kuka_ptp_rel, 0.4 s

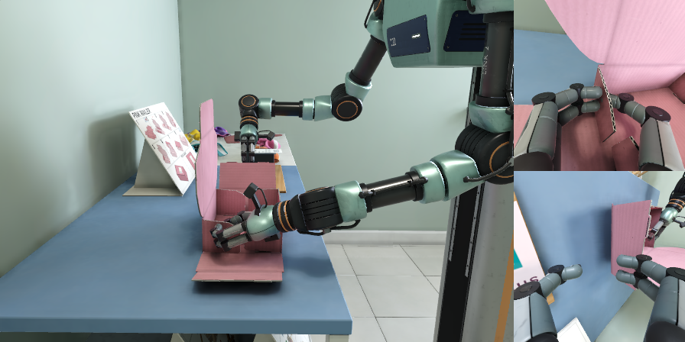R joints 12 28 77 72 -94 -94, 469 -269 98, 0 71 -70, 0 70 71, 43, tips 0 -31 129, 12 30 131, -12 29 130. L joints -14 -7 89 64 -21 21, 524 115 50, 87 -35 -35, -32 -94 14, 0, tips 0 11 130, 12 -5 127, -12 -6 130. Torso joints 788. Base. Camera 434 872 373, 1 -97 -24, -100 -1 0

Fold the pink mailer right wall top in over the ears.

R: PTP_REL {A1 2.11, A2 -6.70, A3 -12.58, A4 4.45, A5 2.39, A6 -9.55}
R: GRIP(43.5)
